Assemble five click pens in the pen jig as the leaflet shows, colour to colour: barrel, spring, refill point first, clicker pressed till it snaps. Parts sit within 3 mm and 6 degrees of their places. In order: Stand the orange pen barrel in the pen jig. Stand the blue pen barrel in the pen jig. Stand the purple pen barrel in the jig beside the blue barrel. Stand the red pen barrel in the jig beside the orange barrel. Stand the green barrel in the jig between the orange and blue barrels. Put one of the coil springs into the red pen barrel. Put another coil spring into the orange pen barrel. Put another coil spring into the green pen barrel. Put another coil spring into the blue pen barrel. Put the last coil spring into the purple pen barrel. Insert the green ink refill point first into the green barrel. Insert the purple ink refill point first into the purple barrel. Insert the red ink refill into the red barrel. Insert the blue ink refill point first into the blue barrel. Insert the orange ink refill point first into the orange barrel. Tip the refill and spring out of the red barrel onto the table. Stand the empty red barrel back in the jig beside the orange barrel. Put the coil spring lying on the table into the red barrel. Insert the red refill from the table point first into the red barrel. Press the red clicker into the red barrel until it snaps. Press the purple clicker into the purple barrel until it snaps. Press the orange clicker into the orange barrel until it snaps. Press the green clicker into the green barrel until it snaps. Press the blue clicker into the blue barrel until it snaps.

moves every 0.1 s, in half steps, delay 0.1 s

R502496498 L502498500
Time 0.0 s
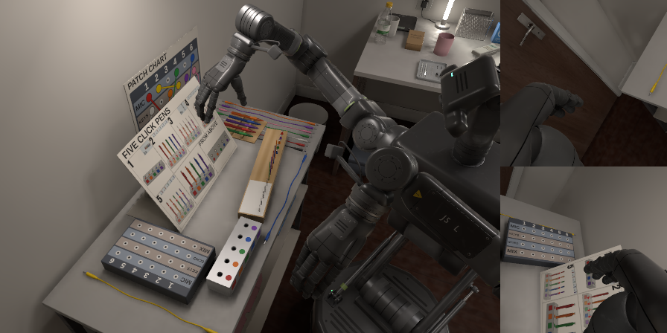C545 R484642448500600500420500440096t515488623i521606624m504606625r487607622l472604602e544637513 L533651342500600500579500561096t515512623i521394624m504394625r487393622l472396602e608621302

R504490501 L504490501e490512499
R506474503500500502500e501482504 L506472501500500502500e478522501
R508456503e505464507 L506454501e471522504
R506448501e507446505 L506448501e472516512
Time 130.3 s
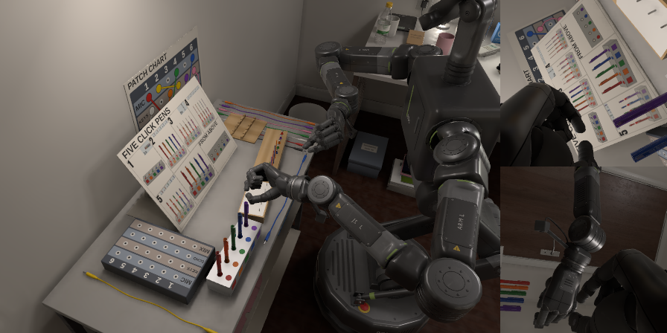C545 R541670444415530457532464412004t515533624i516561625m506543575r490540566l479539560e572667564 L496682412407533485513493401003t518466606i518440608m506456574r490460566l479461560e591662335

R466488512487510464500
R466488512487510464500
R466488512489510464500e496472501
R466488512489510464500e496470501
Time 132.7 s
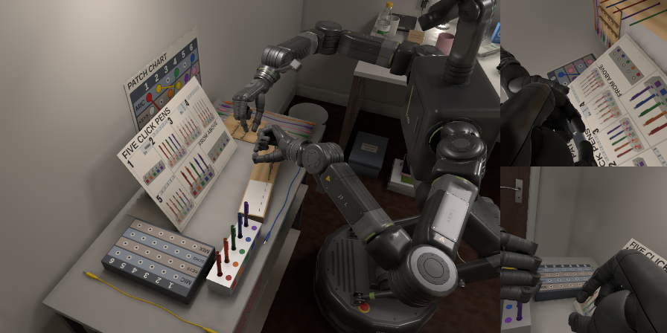C545 R500663456498582443421464451004t515533624i516561625m506543575r490540566l479539560e566645558 L501666433408538511484491402003t518466606i518440608m506456574r490460566l479461560e580658340

R466494513487510464500 L537522586510536503500e470516524
R464492513487510464500 L537536584511536506500
R464492513487510464500 L536554576511532506500
R466494513489510464500e487496464 L532568563509526505500
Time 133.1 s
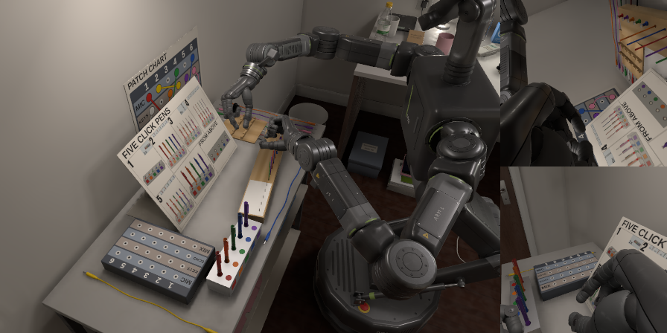C545 R492662459516573434410484460004t515533624i516561625m506543575r490540566l479539560e563647553 L509669453415535539457496410003t518466606i518440608m506456574r490460566l479461560e574661345

R468496512489510464500e487494462 L522570543507518505500
R468494512488512466500 L517566526506512503500
R472494510488510470500 L508550513
R476494511489508474500 L505536507
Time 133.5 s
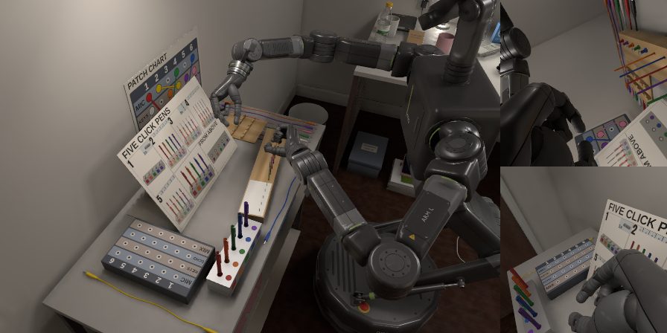C545 R487661460527564428406502466004t515533624i516561625m506543575r490540566l479539560e561647545 L514681462420530552446499416003t518466606i518440608m506456574r490460566l479461560e572669349

R485496508493506481500 L504516503
R489498507496504487500
R495496503499502494500
L502498502
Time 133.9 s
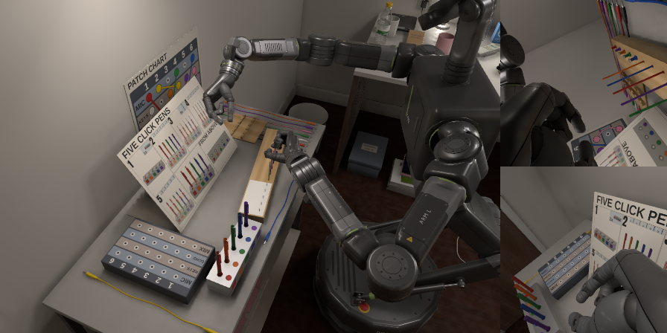C545 R482660462533553422406516471004t515533624i516561625m506543575r490540566l479539560e559647540 L514687463420529553445500417003t518466606i518440608m506456574r490460566l479461560e573672349

hold
hold
R504498503
hold
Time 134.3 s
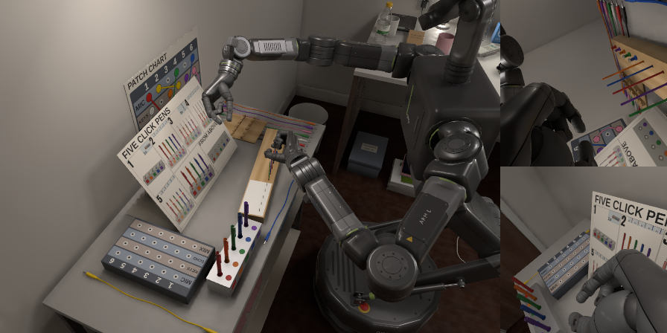C545 R481660462533553422406517471004t515533624i516561625m506543575r490540566l479539560e559647539 L514687463420529553445500417003t518466606i518440608m506456574r490460566l479461560e573672349

hold
L502502500500492500500
L504504503500486500500
L507506505500480500500
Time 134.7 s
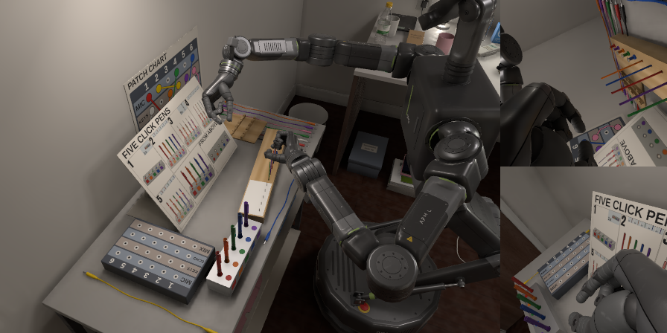C545 R482660462533553422406517471004t515533624i516561625m506543575r490540566l479539560e559647539 L514688463420530552446500416003t518466606i518440608m506456574r490460566l479461560e573671349

L507506507500476502500
L503508505500468502500
L501510504500462502500
L502510502500460500500
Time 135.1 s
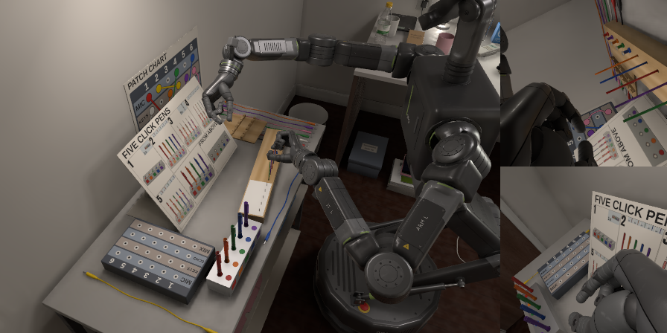C545 R482660462533553422406517471004t515533624i516561625m506543575r490540566l479539560e559647539 L514690463411529535463500407003t518466606i518440608m506456574r490460566l479461560e575682352

L500510502500460500500
L500508502500464502500
L502508502500470502500
L504504503500478502500
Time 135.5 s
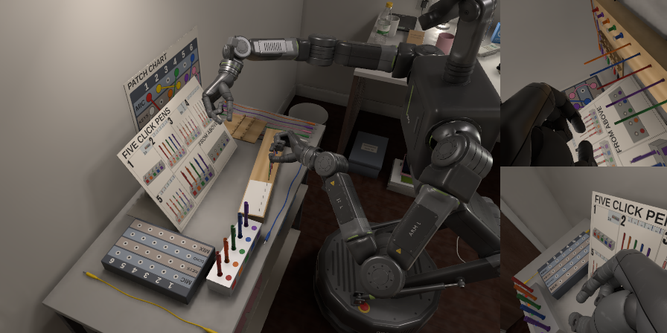C545 R482660462533553422406517471004t515533624i516561625m506543575r490540566l479539560e559647539 L514692462405529512488500401003t518466606i518440608m506456574r490460566l479461560e579700363

L504504503500484500500
hold
hold
hold
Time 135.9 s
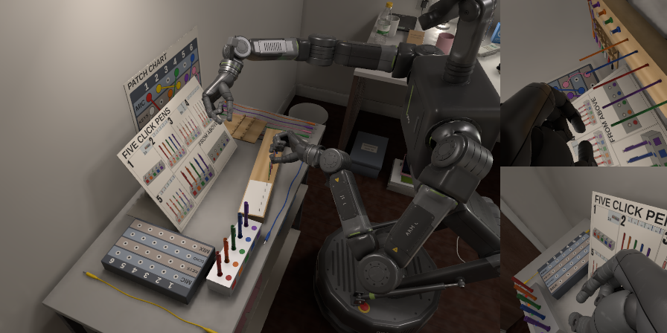C545 R482660462533553422406517471004t515533624i516561625m506543575r490540566l479539560e559647539 L514693462404529503497500400003t518466606i518440608m506456574r490460566l479461560e581706369

L502478500500504502500
L502456500500510502500
L500430498500516500500
L500416498498522500500
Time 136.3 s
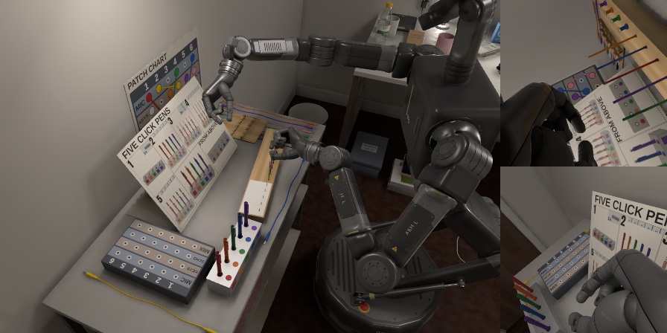C545 R482660462533553422406517471004t515533624i516561625m506543575r490540566l479539560e559647539 L514688462404529507493500400003t518466606i518440608m506456574r490460566l479461560e579703368

L500412498498528500500
L502422498500532500500
L502470498500536500500
L502524498500538500500
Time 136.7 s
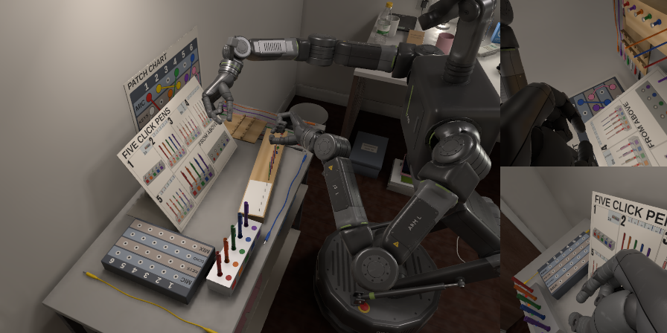C545 R482660462533553422406517471004t515533624i516561625m506543575r490540566l479539560e559647539 L514672462407529525474499404003t518466606i518440608m506456574r490460566l479461560e570688360

L500570498500534500500
L500590498502530500500
L502592500500524500500
L502578500500518500500
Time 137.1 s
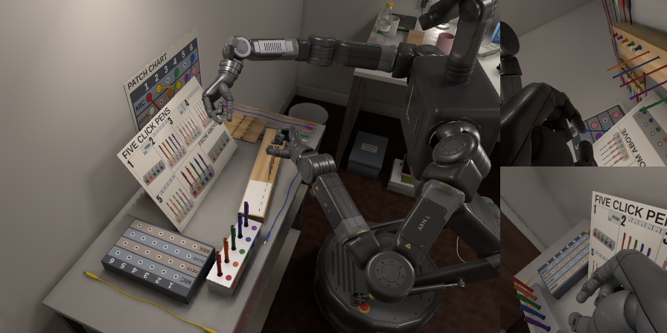C545 R482660462533553422406517471004t515533624i516561625m506543575r490540566l479539560e559647539 L514686463416529545453499412003t518466606i518440608m506456574r490460566l479461560e574680352

L502554502500514500500
L502536502500510500500
L504516503
L504506503
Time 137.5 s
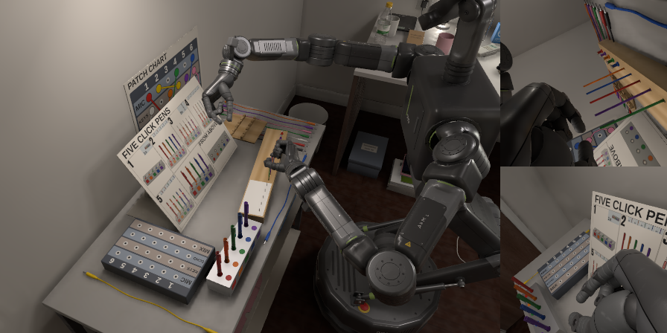C545 R482660462533553422406517471004t515533624i516561625m506543575r490540566l479539560e559647539 L514697463420528552446500416003t518466606i518440608m506456574r490460566l479461560e575678350

hold
hold
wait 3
L506498503
hold
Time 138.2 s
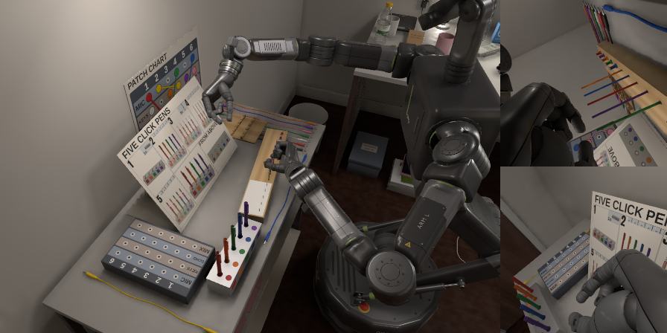C545 R482660462533553422406517471004t515533624i516561625m506543575r490540566l479539560e559647539 L514697463420529552445500416003t518466606i518440608m506456574r490460566l479461560e575679350

L504498503
hold
hold
L503506505500502500500
L505514505
